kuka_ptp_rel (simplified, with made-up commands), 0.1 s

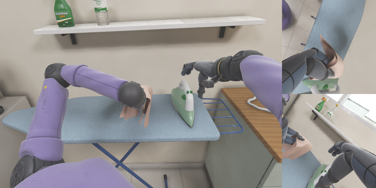R joints 156 -5 -139 61 -157 -36 -52, 615 116 1153, 17 39 -90, 38 82 43, 83, tips 17 -11 104, 26 92 106, 7 92 106. L joints -31 135 72 127 74 -104 -91, 532 296 1082, 90 43 -4, 15 -22 97, 0, tips 17 -32 107, 26 -47 108, 7 -48 108. Torso joints 183. Camera 143 -130 1420, 58 63 -51, 72 -70 -5

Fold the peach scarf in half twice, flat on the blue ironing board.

R: PTP_REL {A1 0.14, A2 -0.04, A3 -0.03, A4 -0.10, A5 0.00, A6 -0.12, A7 0.12}
L: PTP_REL {A1 1.25, A2 0.79, A3 0.39, A4 -1.70, A5 1.50, A6 -0.46, A7 2.82}
L: GRIP(0.0)
SET_torso({t1 -1.0})
